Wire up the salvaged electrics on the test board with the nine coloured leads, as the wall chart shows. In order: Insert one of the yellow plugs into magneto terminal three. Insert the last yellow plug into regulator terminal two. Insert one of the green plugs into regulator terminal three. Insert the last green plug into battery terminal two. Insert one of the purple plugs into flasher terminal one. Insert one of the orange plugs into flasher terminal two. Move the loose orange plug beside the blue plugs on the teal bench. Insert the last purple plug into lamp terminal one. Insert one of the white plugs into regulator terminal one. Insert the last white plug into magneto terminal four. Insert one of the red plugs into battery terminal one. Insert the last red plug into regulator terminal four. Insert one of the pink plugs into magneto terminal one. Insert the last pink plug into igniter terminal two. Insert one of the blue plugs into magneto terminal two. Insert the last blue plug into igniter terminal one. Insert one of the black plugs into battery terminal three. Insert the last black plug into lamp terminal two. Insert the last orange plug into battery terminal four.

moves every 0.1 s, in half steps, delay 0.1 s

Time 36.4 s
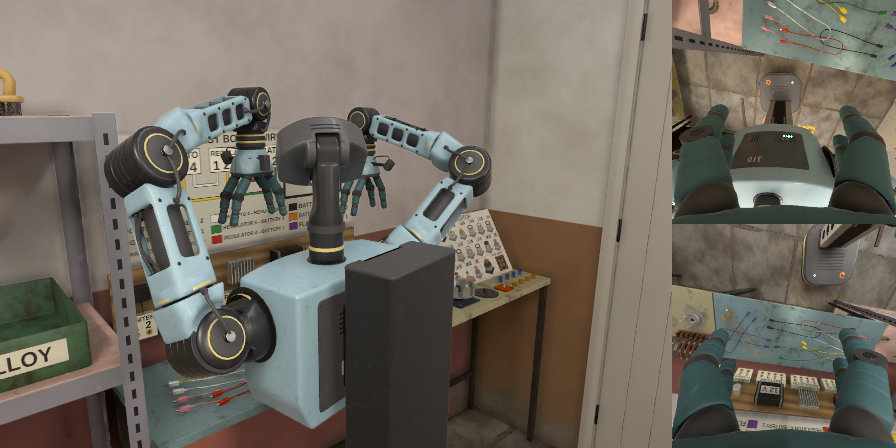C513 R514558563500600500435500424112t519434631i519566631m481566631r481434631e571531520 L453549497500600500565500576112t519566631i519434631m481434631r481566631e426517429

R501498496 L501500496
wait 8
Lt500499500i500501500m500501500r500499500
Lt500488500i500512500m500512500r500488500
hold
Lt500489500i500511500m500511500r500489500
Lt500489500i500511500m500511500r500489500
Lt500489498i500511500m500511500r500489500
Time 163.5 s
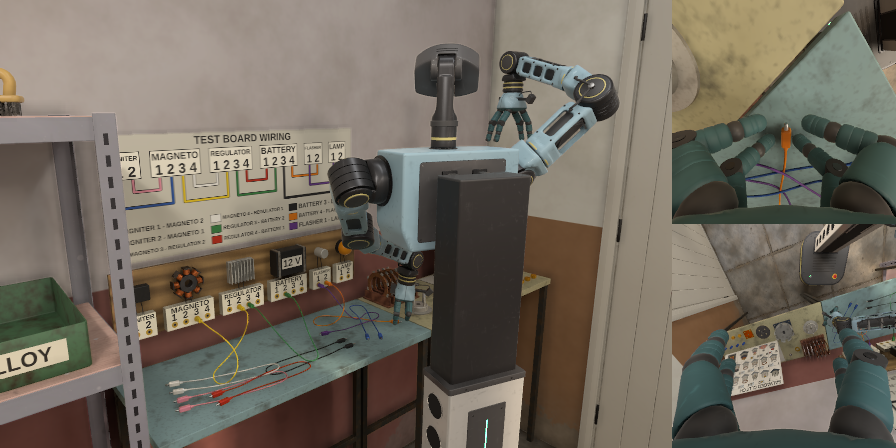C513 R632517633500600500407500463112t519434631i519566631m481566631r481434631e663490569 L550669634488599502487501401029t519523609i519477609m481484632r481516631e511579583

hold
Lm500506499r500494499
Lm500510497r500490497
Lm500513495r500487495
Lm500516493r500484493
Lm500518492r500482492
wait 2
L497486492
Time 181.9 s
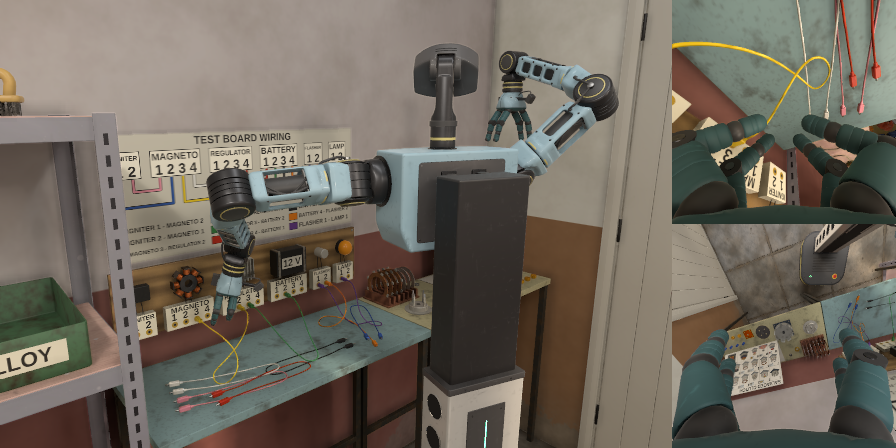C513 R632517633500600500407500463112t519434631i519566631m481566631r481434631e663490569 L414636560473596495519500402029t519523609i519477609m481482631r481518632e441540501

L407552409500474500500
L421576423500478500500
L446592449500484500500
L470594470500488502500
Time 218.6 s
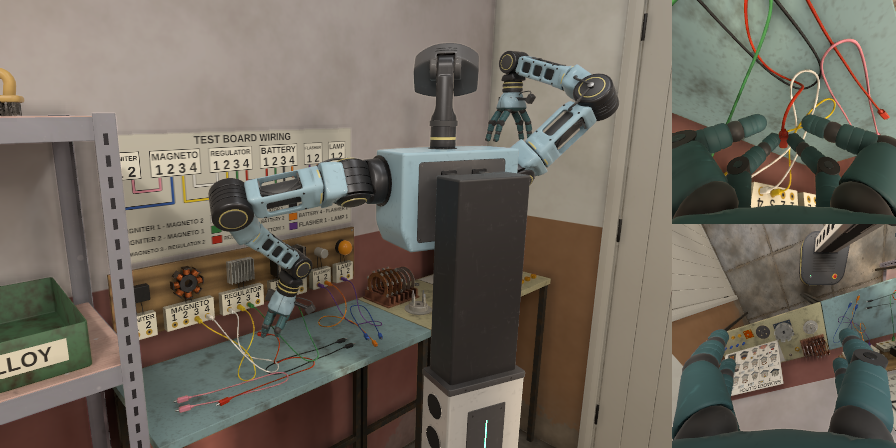C513 R632517633500600500407500463112t519434631i519566631m481566631r481434631e663490569 L451648568466594507481501402029t519523609i519477609m481489633r481511633e438548515

L552474597500570500500
L543474604502566500500
L532478613502562500500e497506568
L517482621502554500500
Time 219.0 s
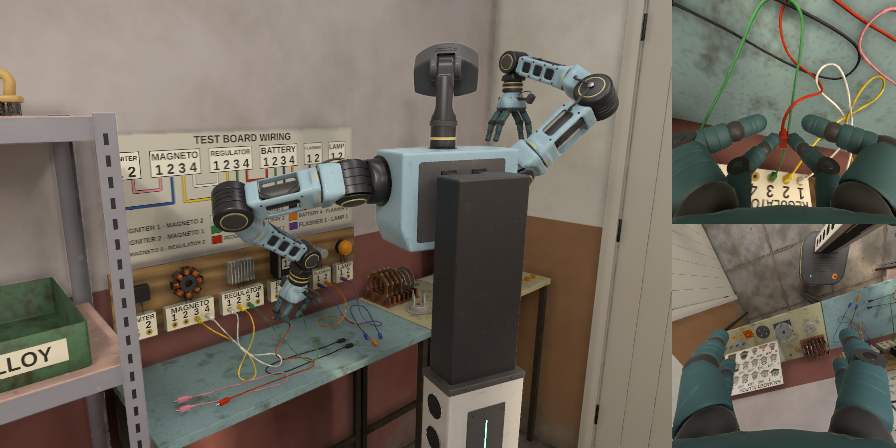C513 R632517633500600500407500463112t519434631i519566631m481566631r481434631e663490569 L459645584471594519445500417029t519523609i519477609m481489633r481511633e437550522

L501490617502540500500
L489496605500526500500
L484498579500514500500
L485498555
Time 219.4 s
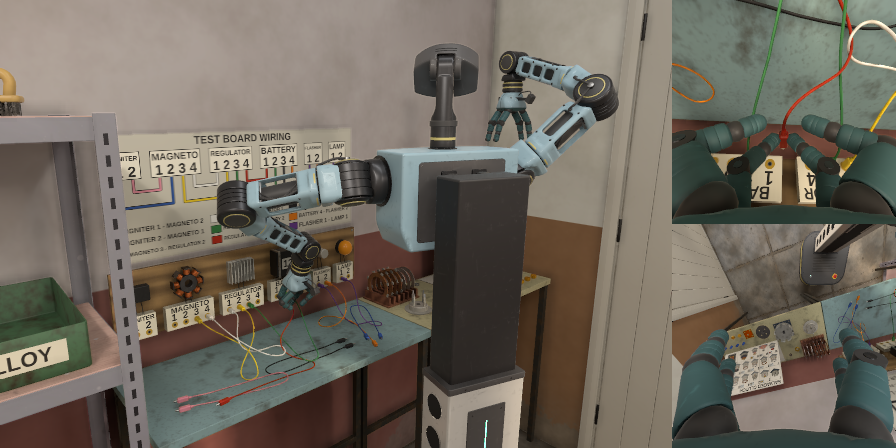C513 R632517633500600500407500463112t519434631i519566631m481566631r481434631e663490569 L461643602477594526426500433029t519523609i519477609m481489633r481511633e437551534

L490498531
hold
L497500506502500500500
hold
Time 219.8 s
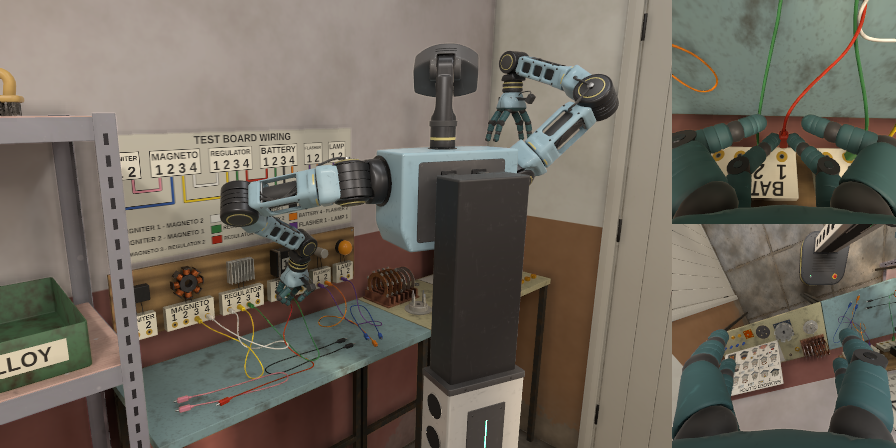C513 R632517633500600500407500463112t519434631i519566631m481566631r481434631e663490569 L459643610478594527424500435029t519523609i519477609m481489633r481511633e438551539

hold
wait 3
L501498496
hold
L499500496
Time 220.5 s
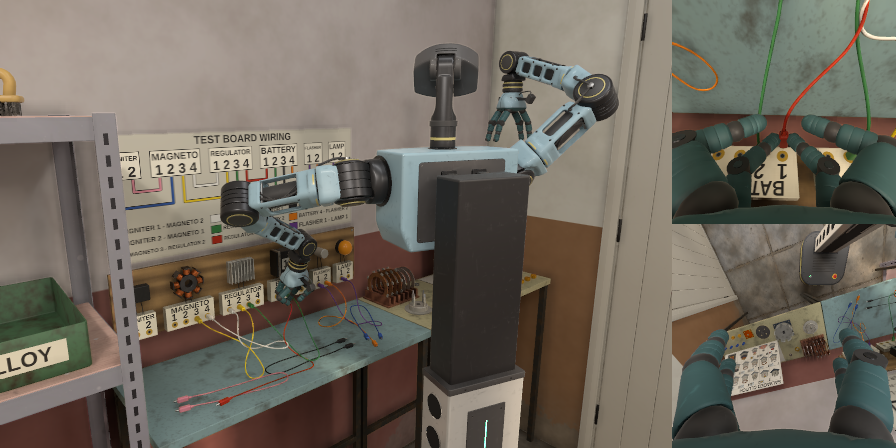C513 R632517633500600500407500463112t519434631i519566631m481566631r481434631e663490569 L459643610478594527424501435029t519523609i519477609m481489633r481511633e438551539

hold
hold
hold
L500498502
L497496506
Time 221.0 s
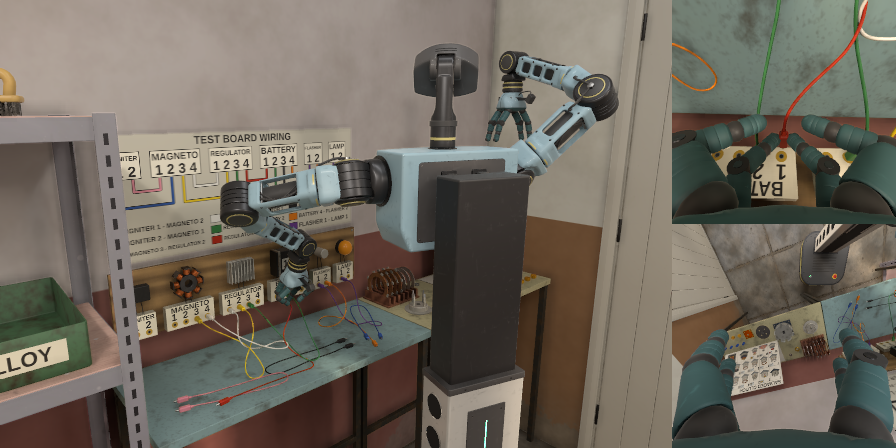C513 R632517633500600500407500463112t519434631i519566631m481566631r481434631e663490569 L458643610478594527424501435029t519523609i519477609m481489633r481511633e438552538

L495494509498500498500
L493494511
L490496513498498498500
L490496515
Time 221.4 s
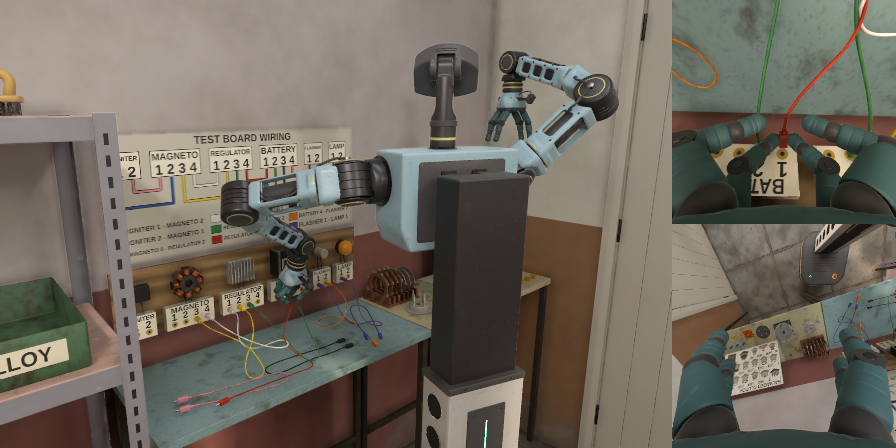C513 R632517633500600500407500463112t519434631i519566631m481566631r481434631e663490569 L458642611478594526424501435029t519523609i519477609m481489633r481511633e438551539

L488498515
L488498515
L488500513
L488500513
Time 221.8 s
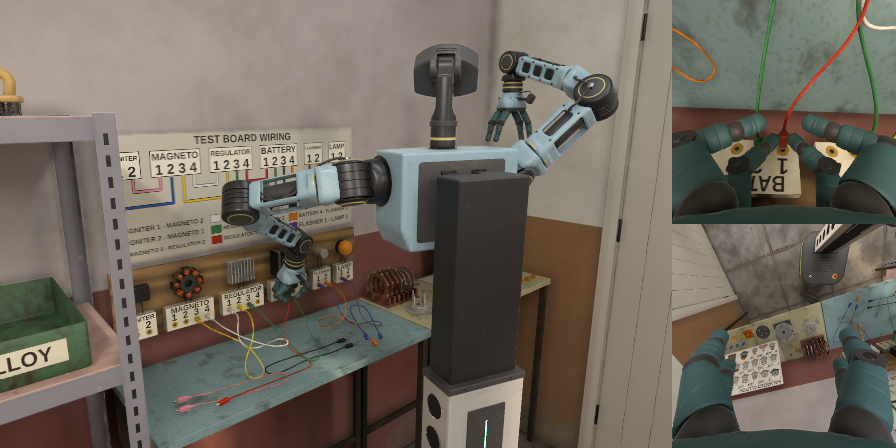C513 R632517633500600500407500463112t519434631i519566631m481566631r481434631e663490569 L456642614479594526424501435029t519523609i519477609m481489633r481511633e438551541

L488500513
L490500513
L490502513
L488502513
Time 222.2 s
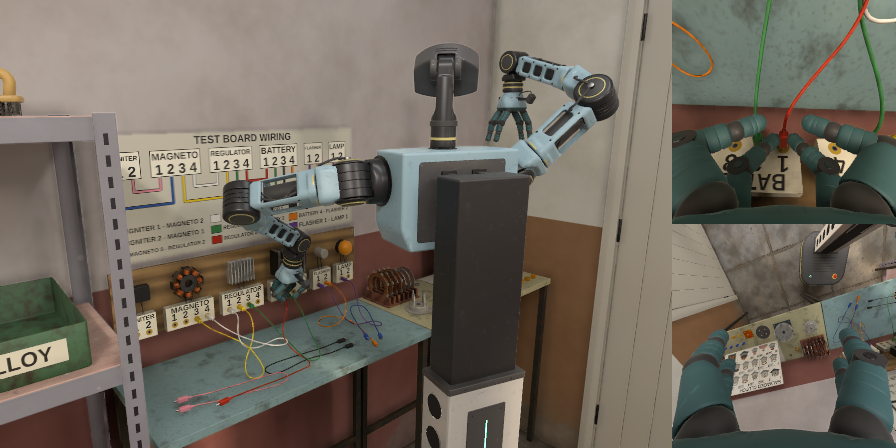C513 R632517633500600500407500463112t519434631i519566631m481566631r481434631e663490569 L454642616479594526424501435029t519523609i519477609m481489633r481511633e438552542

L488502515
L486502512
L489502511
L491502509
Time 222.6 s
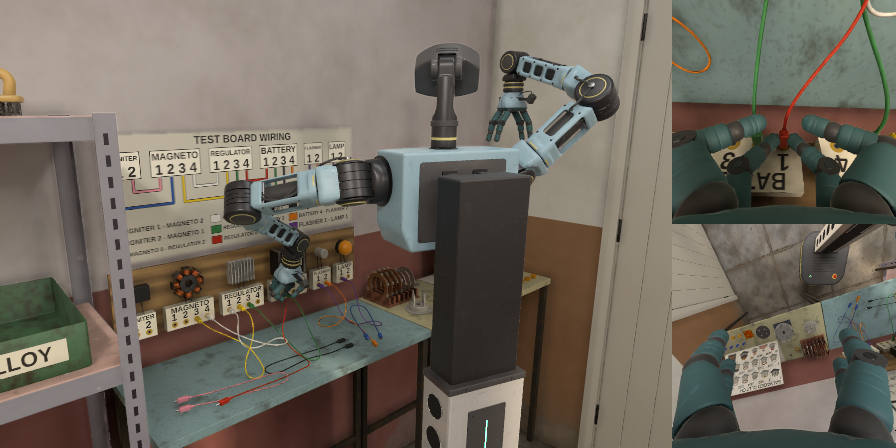C513 R632517633500600500407500463112t519434631i519566631m481566631r481434631e663490569 L453643617478594526424501435029t519523609i519477609m481489633r481511633e439552543

hold
L495502505
L496502503
L498502502
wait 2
L498500502
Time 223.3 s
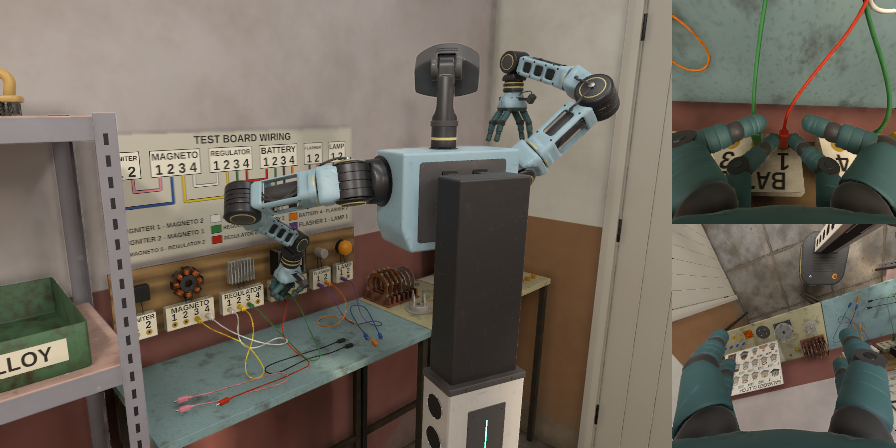C513 R632517633500600500407500463112t519434631i519566631m481566631r481434631e663490569 L453643618478594526424501435029t519523609i519477609m481489633r481511633e439552543

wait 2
Lm500493500r500507500
Lm500490500r500510500
Lm500491499r500509499
Lm500492499r500508499
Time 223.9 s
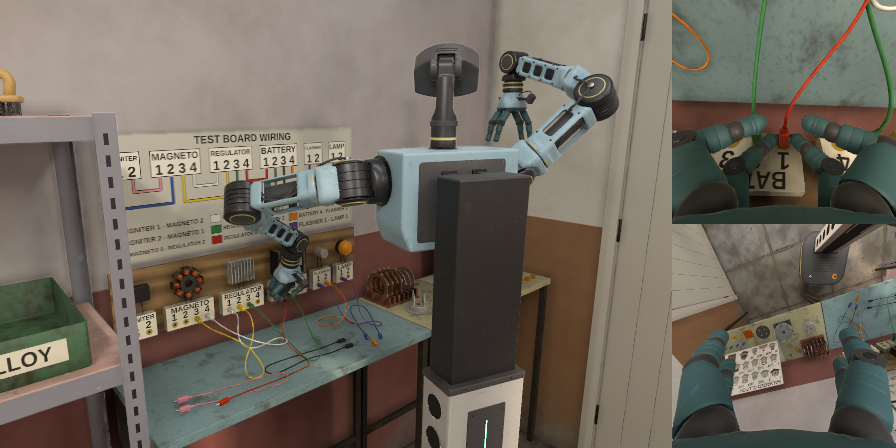C513 R632517633500600500407500463112t519434631i519566631m481566631r481434631e663490569 L453643618478594526424501435029t519523609i519477609m481483632r481517633e439552543

Lm500495500r500501500
Lr500498500
Lm500497502
L502500498m500500503r500497500
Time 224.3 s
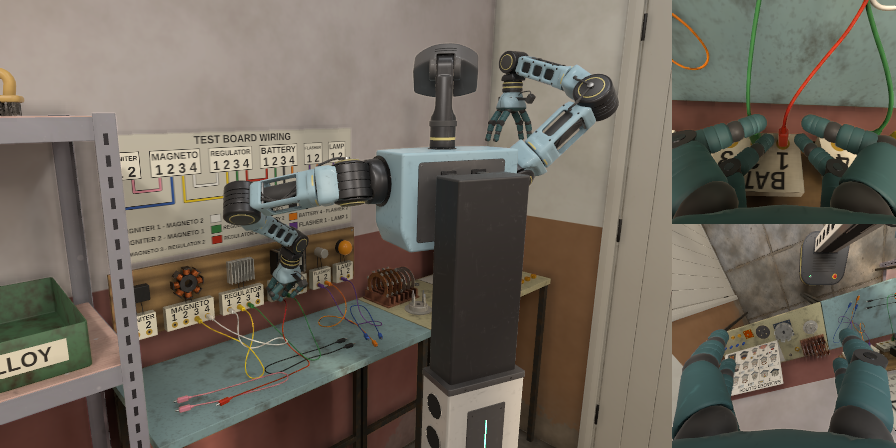C513 R632517633500600500407500463112t519434631i519566631m481566631r481434631e663490569 L452643618478594526424501434029t519523609i519477609m481481631r481519632e439552543

Lm500503502
Lm500503502
Lm500503501
Lm500501500
Lm500499498
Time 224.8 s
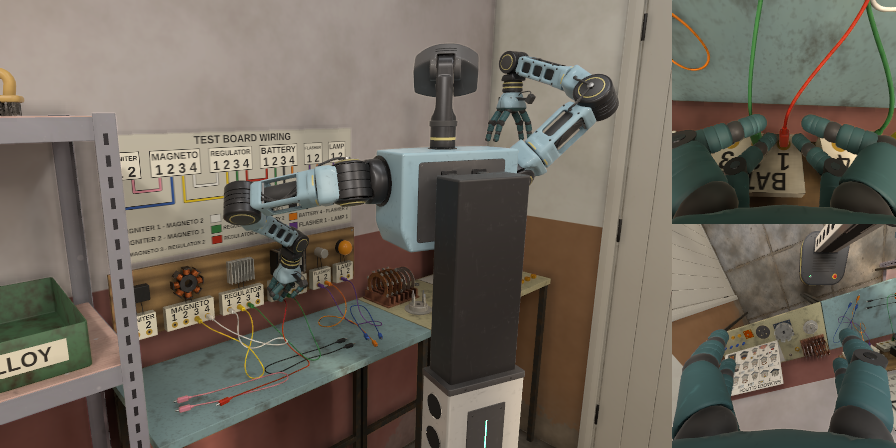C513 R632517633500600500407500463112t519434631i519566631m481566631r481434631e663490569 L453643618479594526424501435029t519523609i519477609m481484634r481517632e439552543

Lm500498498r500501499
L503494494e499492504
L510482487m500498499
L518468472500498500500
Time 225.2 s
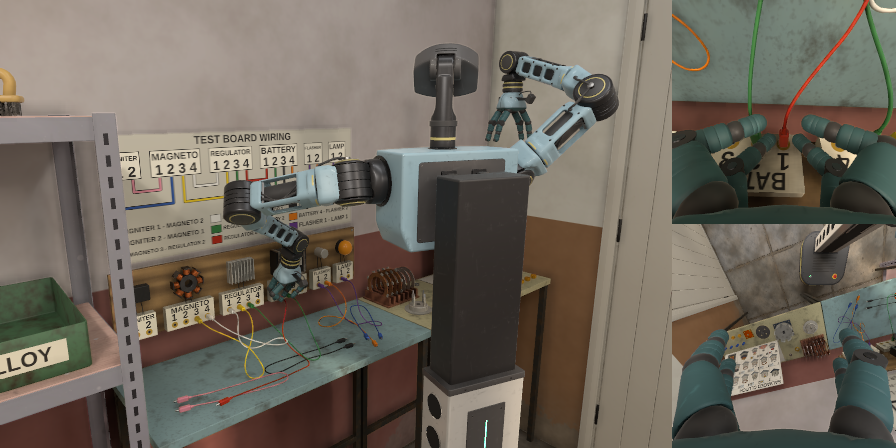C513 R632517633500600500407500463112t519434631i519566631m481566631r481434631e663490569 L453642618478594526424501435029t519523609i519477609m481483632r481518632e438551543

L525454447500496500500m500499499
L520454420500488500500
L506466392500478500500
L490482376500464500500
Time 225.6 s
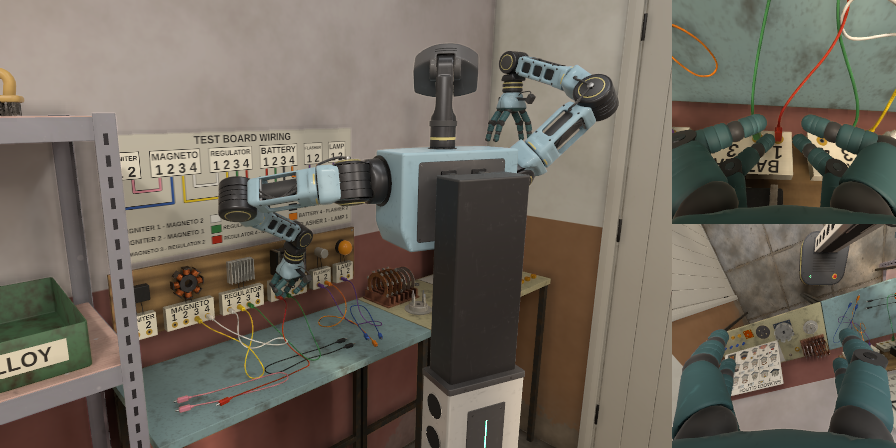C513 R632517633500600500407500463112t519434631i519566631m481566631r481434631e663490569 L456636609478594526427501432029t519523609i519477609m481482631r481518631e437549537

L476494370500454502500
L472502371498444502500
L469504377498438502500
L471506381498434500500
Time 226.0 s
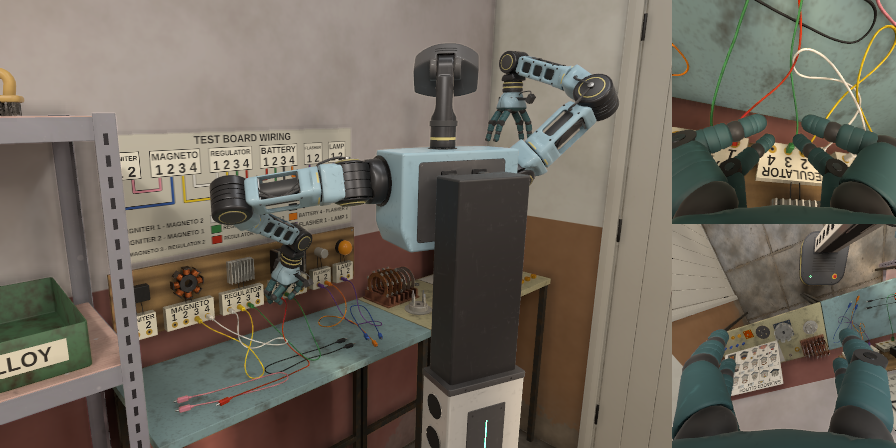C513 R632517633500600500407500463112t519434631i519566631m481566631r481434631e663490569 L452635587471594518449501414029t519523609i519477609m481482631r481518631e437546519

L470508385500432500500
L470510389500430500500
L468512391500428502500
L467514393498428502500
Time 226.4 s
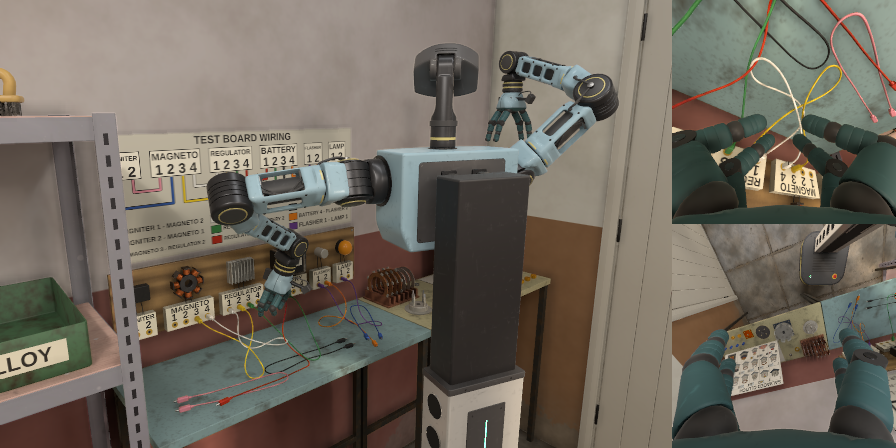C513 R632517633500600500407500463112t519434631i519566631m481566631r481434631e663490569 L447636571467594508480501402029t519523609i519477609m481482631r481518631e438544510

L465516395498428502500
L465518395498430502500
L463520392500430502500e522482450
L462524390500432500500e523482448
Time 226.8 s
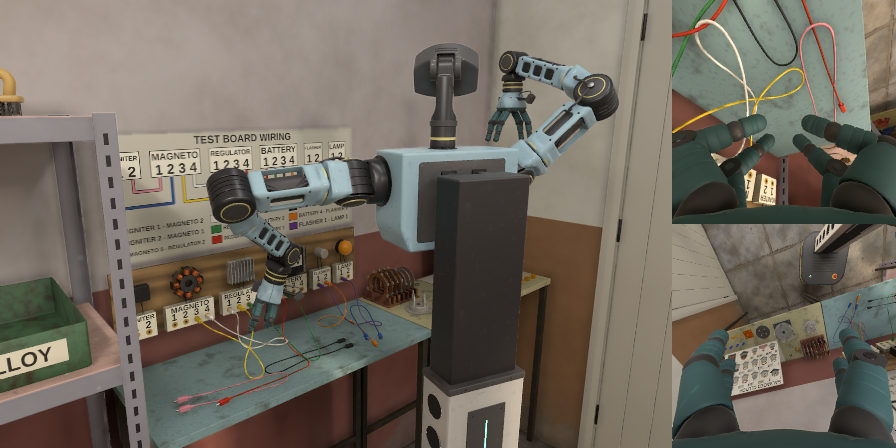C513 R632517633500600500407500463112t519434631i519566631m481566631r481434631e663490569 L442639555466594494519500402029t519523609i519477609m481482631r481518631e441541502

L460528386500434500500e525482449
L458534384498440500500e524486457
L458544384498444500500
L463556396498454500500
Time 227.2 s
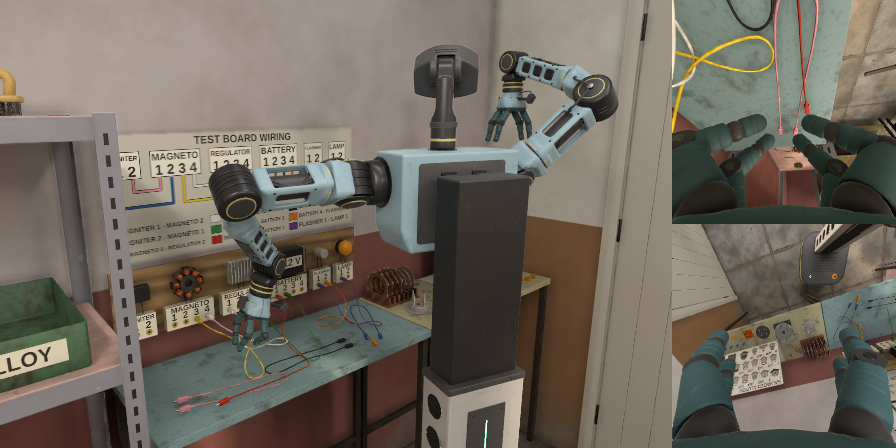C513 R632517633500600500407500463112t519434631i519566631m481566631r481434631e663491569 L435645534471594481555500417029t519523609i519477609m481482631r481518631e446537493

L470568418500464502500
L483568447500478502500e479514536
L491558473e477516541
L497540490e481512536
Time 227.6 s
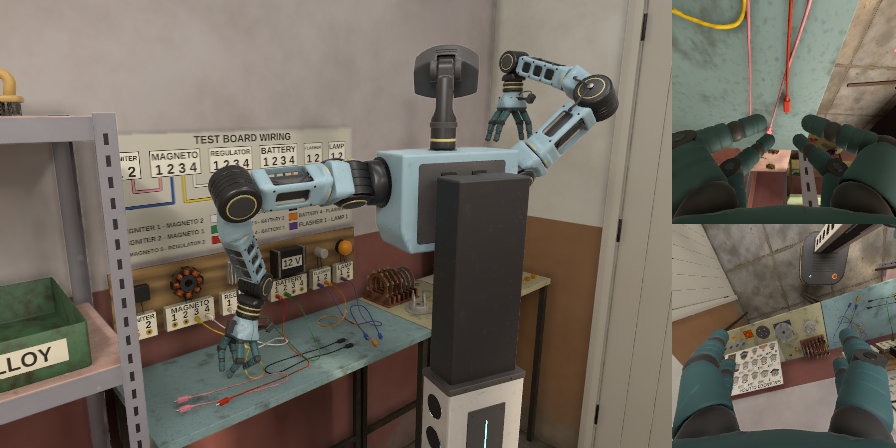C513 R632517633500600500407500463112t519434631i519566631m481566631r481434631e663491569 L431654524474594476567500426029t519523609i519477609m481482631r481518631e445538494

L501522496500498500500e489510521
L500510498e495504511
hold
hold
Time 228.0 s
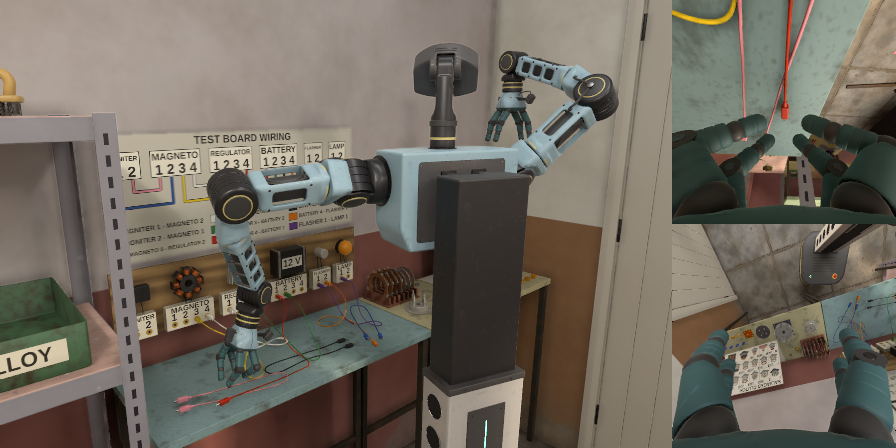C513 R632517633500600500407500463112t519434631i519566631m481566631r481434631e663490569 L430658523474593476568500427029t519523609i519477609m481482631r481518631e442540499

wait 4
L502498500
hold
L502500502
hold
hold
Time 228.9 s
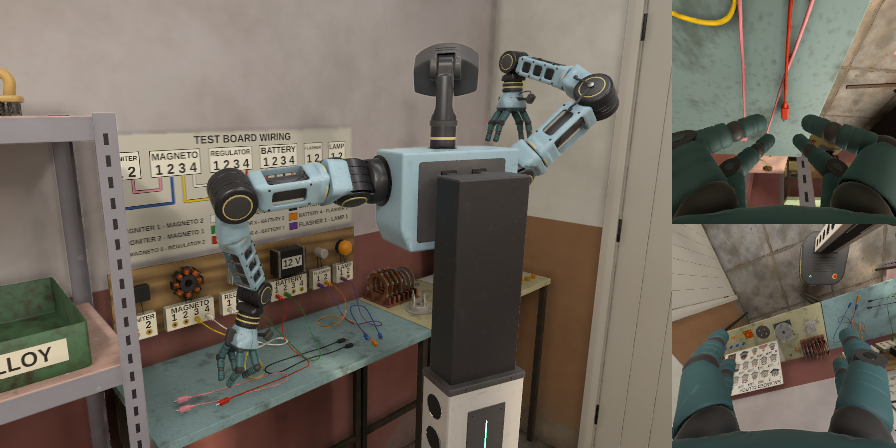C513 R632517633500600500407500463112t519434631i519566631m481566631r481434631e663490569 L431658523474594476568500427029t519523609i519477609m481482631r481518631e442540499

hold
L500504498
L500510498
L500520498
L500530498
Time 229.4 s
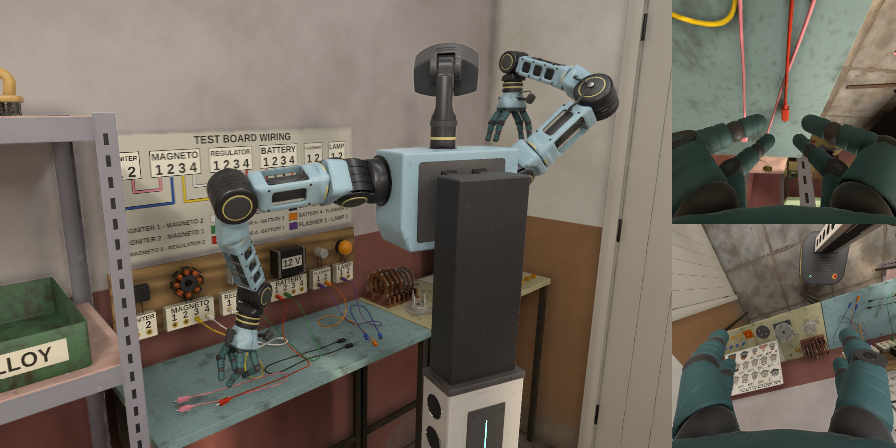C513 R632517633500600500407500463112t519434631i519566631m481566631r481434631e663490569 L430659523474594476569500427029t519523609i519477609m481482631r481518631e442541501

L500538498500500498500
L500544498
L500542500
L502538500
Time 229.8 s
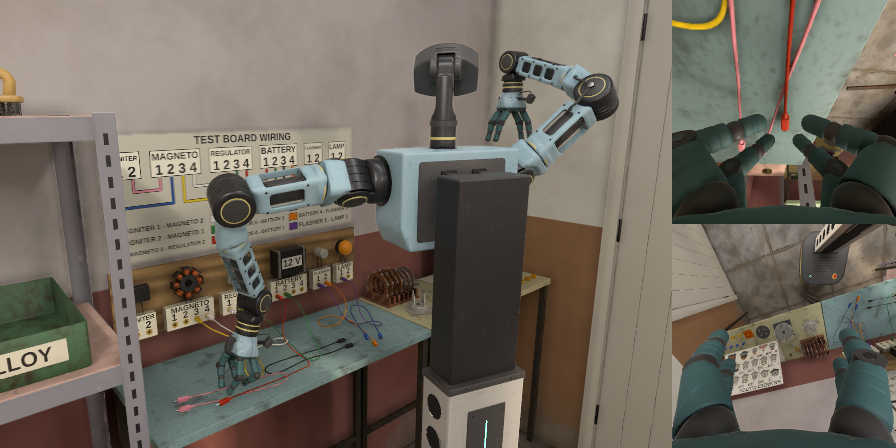C513 R632517633500600500407500463112t519434631i519566631m481566631r481434631e663490569 L430665523475594476569500427029t519523609i519477609m481482631r481518631e440545506

L502528500
L502518498
L500510498
hold
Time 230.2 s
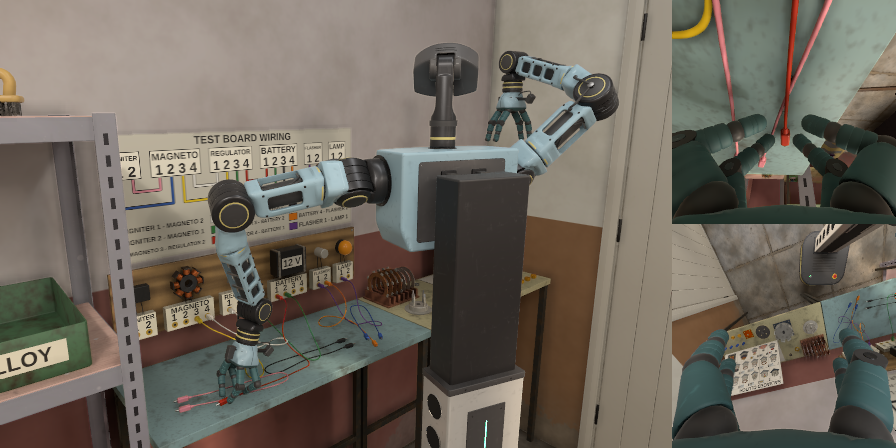C513 R632517633500600500407500463112t519434631i519566631m481566631r481434631e663490569 L430670523475594476569500427029t519523609i519477609m481482631r481518631e439547509

hold
hold
Lm500508500r500493500
Lm500510500r500490500
hold
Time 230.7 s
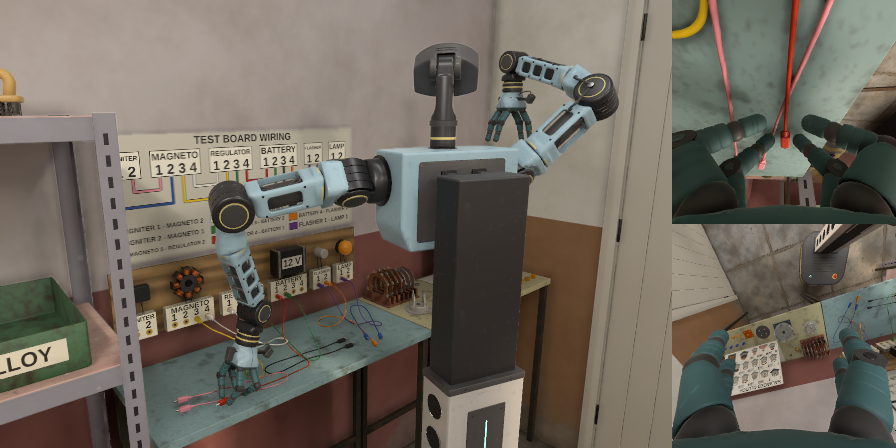C513 R632517633500600500407500463112t519434631i519566631m481566631r481434631e663490569 L430670523475594476569500427029t519523609i519477609m481483631r481517631e439548509

hold
Lm500508499r500491498
Lm500512497r500488496
Lm500514496r500484494
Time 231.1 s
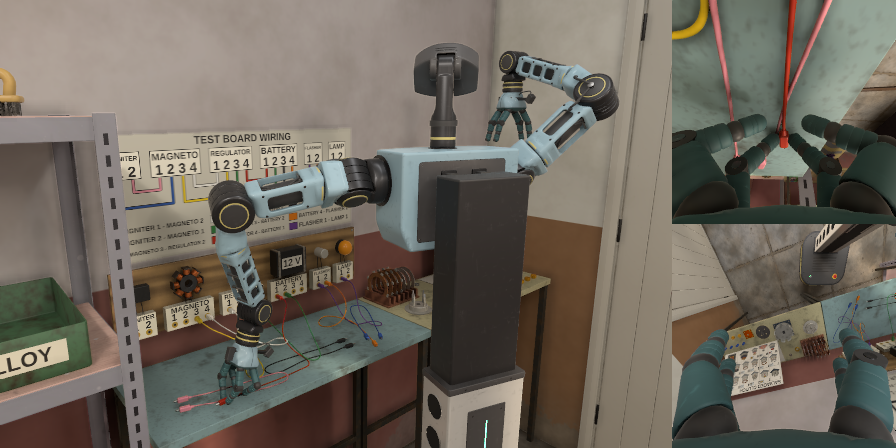C513 R632517633500600500407500463112t519434631i519566631m481566631r481434631e663490569 L430670523475594476569500427029t519523609i519477609m481488632r481512633e439547509

Lm500516494r500482492
Lm500518492
Lr500482492
hold
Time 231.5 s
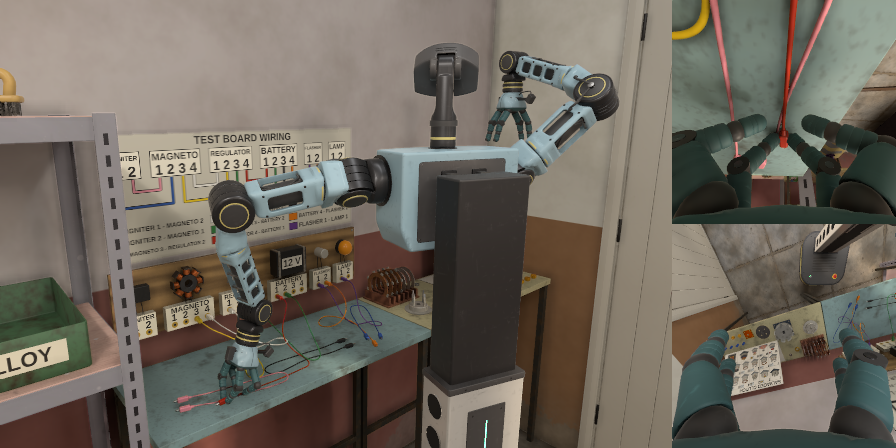C513 R632517633500600500407500463112t519434631i519566631m481566631r481434631e663490569 L430670523475594476568500427029t519523609i519477609m481488633r481511632e439547509

hold
L502488500
L502472502500502500500
L508448517500510500500
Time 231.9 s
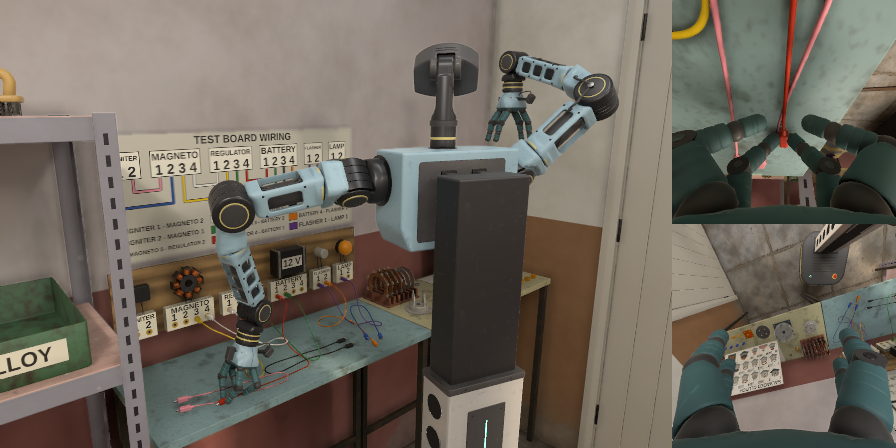C513 R632517633500600500407500463112t519434631i519566631m481566631r481434631e663490569 L430670523475594476568500427029t519523609i519477609m481489633r481511633e439547509

L516430534500522500500
L527424560500536500500
L536426579500550500500
L539438592500560500500
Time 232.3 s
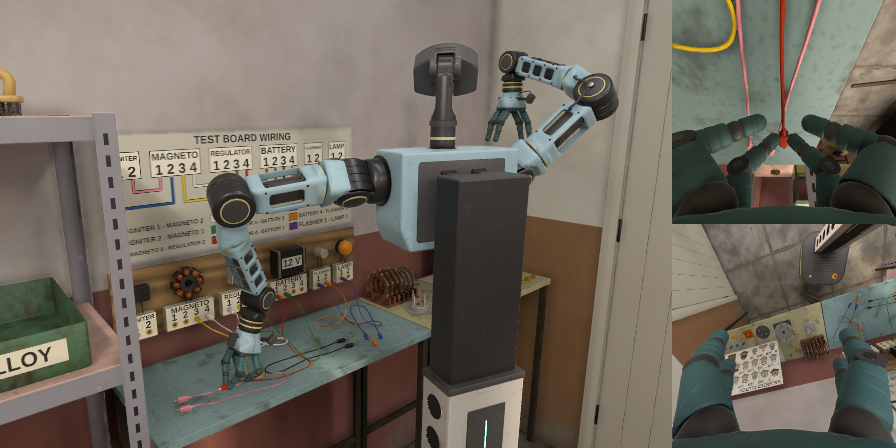C513 R632517633500600500407500463112t519434631i519566631m481566631r481434631e663490569 L433659529472594479559500419029t519523609i519477609m481489633r481511633e441542502

L540448594500566500500
L537456591500570502500
L537460587502574500500
L536464583502574500500
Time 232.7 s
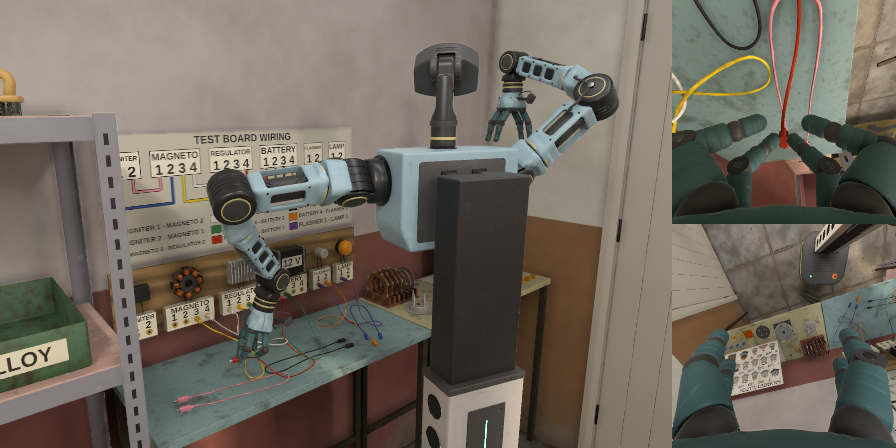C513 R632517633500600500407500463112t519434631i519566631m481566631r481434631e663490569 L439651544467594490527499404029t519523609i519477609m481489633r481511633e441541503

L534466581502576500500
L532466581502574500500
L528466580500574500500
L526466584500574500500
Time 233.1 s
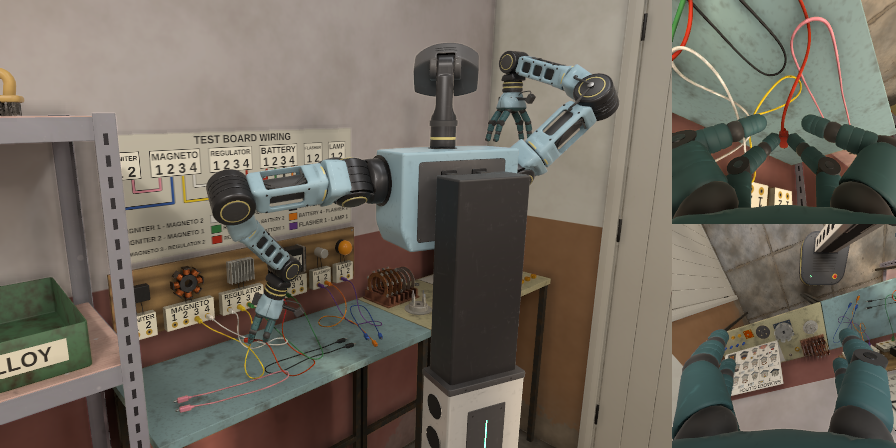C513 R632517633500600500407500463112t519434631i519566631m481566631r481434631e663490569 L444646557466594505486500401029t519523609i519477609m481489633r481511633e440542504

L525466586500574500500
L520470593502572500500
L515474601502570500500
L508486610502564500500
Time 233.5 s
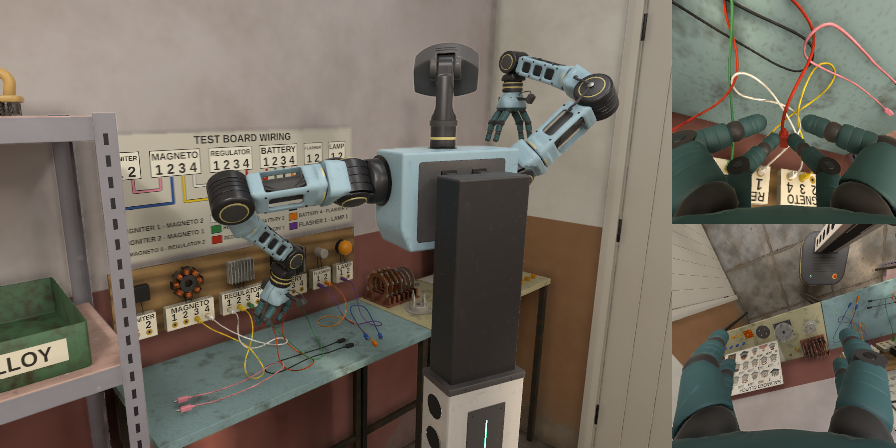C513 R632517633500600500407500463112t519434631i519566631m481566631r481434631e663490569 L448641572470594518448500414029t519523609i519477609m481489633r481511633e439543507

L499496615502558500500
L490508610500544500500
L483516599500530500500
L484518575
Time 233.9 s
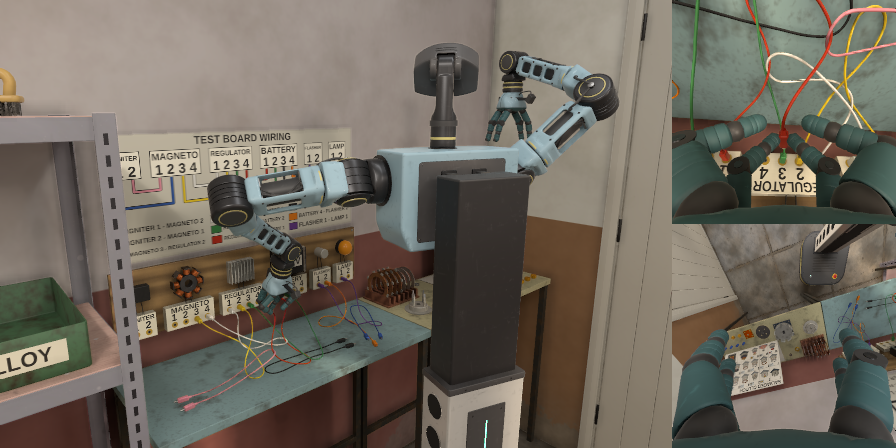C513 R632517633500600500407500463112t519434631i519566631m481566631r481434631e663490569 L447640590477594526425500434029t519523609i519477609m481489633r481511633e437547517

L485516551
L492510527502502500500
L496504512
hold
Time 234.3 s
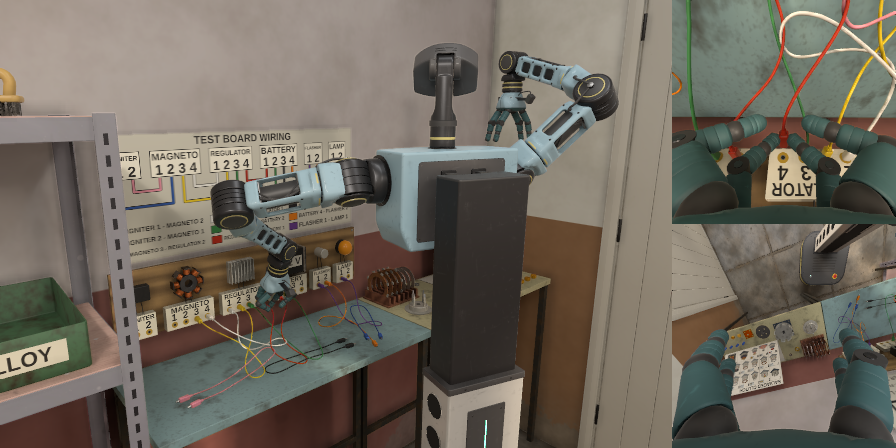C513 R632517633500600500407500463112t519434631i519566631m481566631r481434631e663490569 L445643598479594527422500437029t519523609i519477609m481489633r481511633e437549522

L500500500
hold
hold
L498498502
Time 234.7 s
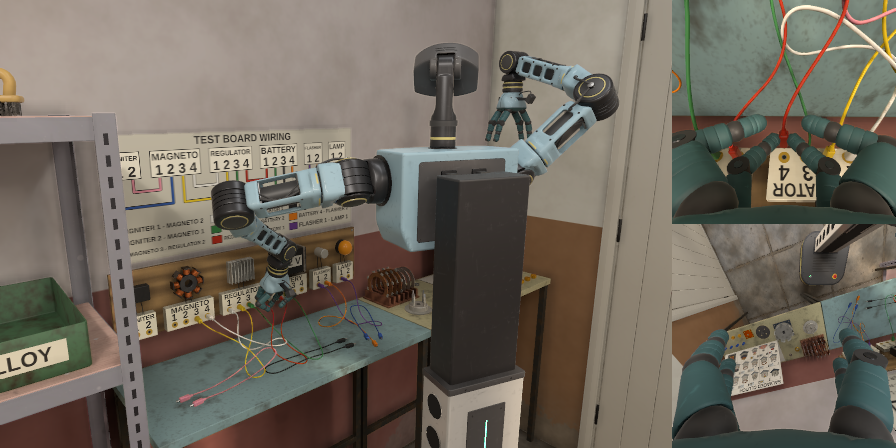C513 R632517633500600500407500463112t519434631i519566631m481566631r481434631e663490569 L445643599478594527422500437029t519523609i519477609m481489633r481511633e437550523

L493494505
L491492509
L488492513498500500500
L488494513
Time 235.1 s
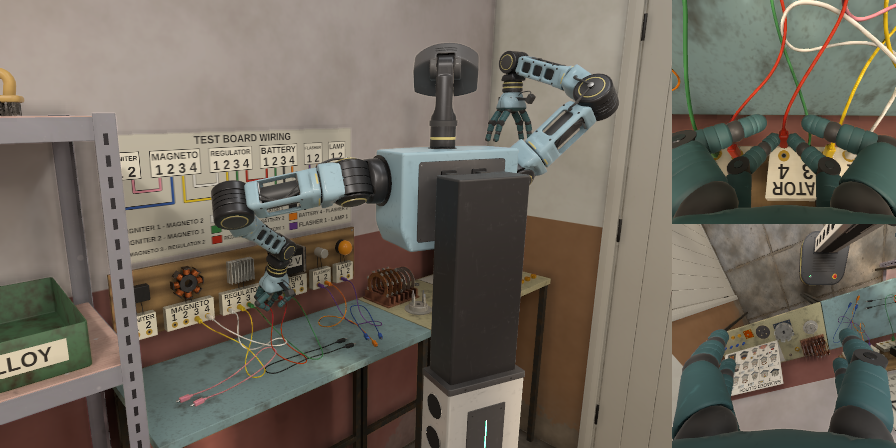C513 R632517633500600500407500463112t519434631i519566631m481566631r481434631e663490569 L444643599478594527422500437029t519523609i519477609m481489633r481511633e437549523

L488496515498502498500
L488496515
L488496515
L488498513500500500500
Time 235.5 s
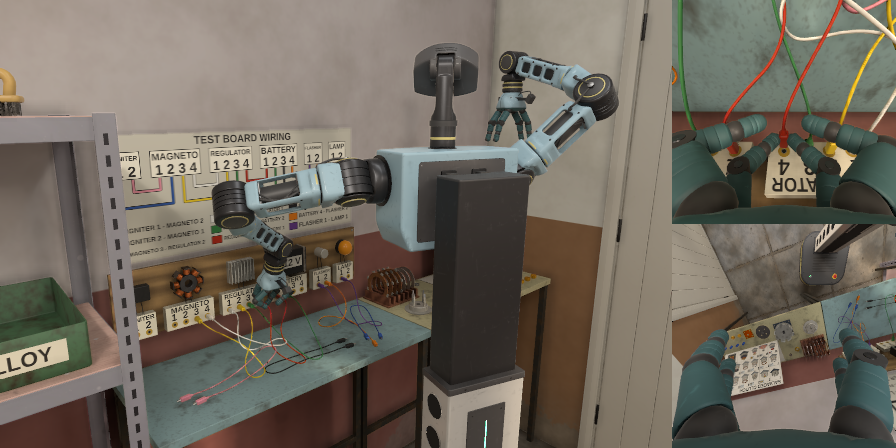C513 R632517633500600500407500463112t519434631i519566631m481566631r481434631e663490569 L442642602480594526422500438029t519523609i519477609m481489633r481511633e437550525

L488500513
L490502513
L491502511
L488502513
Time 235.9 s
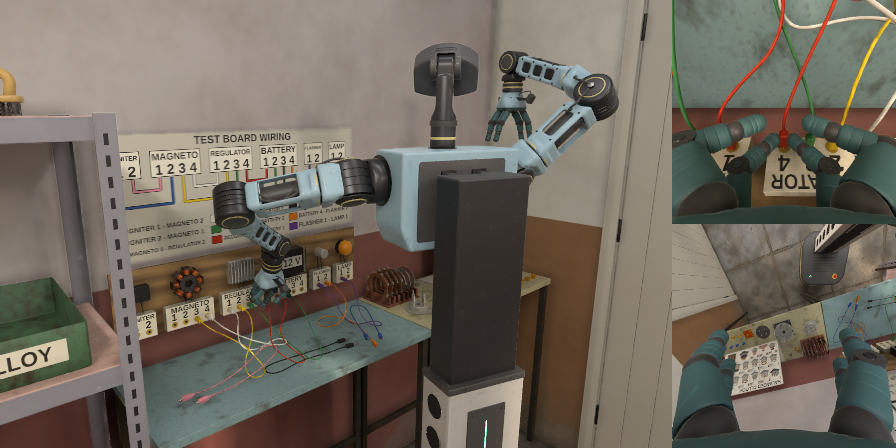C513 R632517633500600500407500463112t519434631i519566631m481566631r481434631e663490569 L440642604480594526422500438029t519523609i519477609m481489633r481511633e437550527

L488502513
L488502513
L488502513
L491502511
